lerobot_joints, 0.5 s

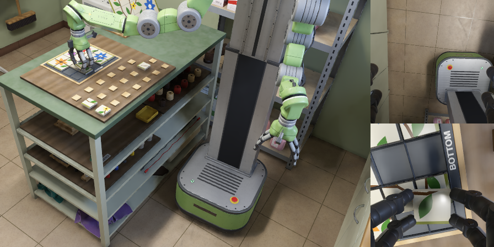R joints 63 24 37 41 133 129 -3, 320 -677 63, -2 1 -100, 29 96 1, 41, tips 18 -29 146, 18 28 146, -18 28 146, -18 -29 146. L joints 14 -30 50 95 66 -155 142, 370 270 50, 0 0 -100, 0 -100 0, 126, tips 18 74 147, 18 -74 147, -18 -74 147, -18 74 147. Torso joints 758. Base. Camera 1449 356 1034, -69 -30 -66, -46 88 8
{"right_j1.pos": 63.2, "right_j2.pos": 23.9, "right_j3.pos": 37.0, "right_j4.pos": 40.8, "right_j5.pos": 133.3, "right_j6.pos": 128.8, "right_j7.pos": -2.9, "right_grip.pos": 33, "right_thumb_x.pos": 18.4, "right_thumb_y.pos": -28.9, "right_thumb_z.pos": 146.0, "right_index_x.pos": 18.4, "right_index_y.pos": 28.4, "right_index_z.pos": 146.2, "right_middle_x.pos": -18.4, "right_middle_y.pos": 28.5, "right_middle_z.pos": 146.2, "right_ring_x.pos": -18.4, "right_ring_y.pos": -28.8, "right_ring_z.pos": 146.2, "left_j1.pos": 14.4, "left_j2.pos": -30.2, "left_j3.pos": 50.4, "left_j4.pos": 95.2, "left_j5.pos": 66.1, "left_j6.pos": -155.0, "left_j7.pos": 141.6, "left_grip.pos": 100, "left_thumb_x.pos": 18.4, "left_thumb_y.pos": 74.0, "left_thumb_z.pos": 146.6, "left_index_x.pos": 18.4, "left_index_y.pos": -74.1, "left_index_z.pos": 146.5, "left_middle_x.pos": -18.4, "left_middle_y.pos": -74.1, "left_middle_z.pos": 146.5, "left_ring_x.pos": -18.4, "left_ring_y.pos": 74.1, "left_ring_z.pos": 146.5, "t1.pos": 757.5, "forward.pos": 0.0, "left.pos": 0.0, "turn_left.pos": 0.0}

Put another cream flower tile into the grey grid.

{"right_j1.pos": 61.3, "right_j2.pos": 39.1, "right_j3.pos": 23.7, "right_j4.pos": 32.2, "right_j5.pos": 140.7, "right_j6.pos": 116.3, "right_j7.pos": -5.0, "right_grip.pos": 21, "right_thumb_x.pos": 18.4, "right_thumb_y.pos": -13.9, "right_thumb_z.pos": 141.5, "right_index_x.pos": 18.4, "right_index_y.pos": 6.3, "right_index_z.pos": 139.2, "right_middle_x.pos": -18.4, "right_middle_y.pos": 5.5, "right_middle_z.pos": 138.7, "right_ring_x.pos": -18.4, "right_ring_y.pos": -5.6, "right_ring_z.pos": 138.7, "left_j1.pos": 14.6, "left_j2.pos": -30.3, "left_j3.pos": 50.4, "left_j4.pos": 95.3, "left_j5.pos": 66.1, "left_j6.pos": -155.0, "left_j7.pos": 141.5, "left_grip.pos": 100, "left_thumb_x.pos": 18.4, "left_thumb_y.pos": 74.0, "left_thumb_z.pos": 146.6, "left_index_x.pos": 18.4, "left_index_y.pos": -74.1, "left_index_z.pos": 146.5, "left_middle_x.pos": -18.4, "left_middle_y.pos": -74.1, "left_middle_z.pos": 146.5, "left_ring_x.pos": -18.4, "left_ring_y.pos": 74.1, "left_ring_z.pos": 146.5, "t1.pos": 757.6, "forward.pos": 0.0, "left.pos": 0.0, "turn_left.pos": 0.0}
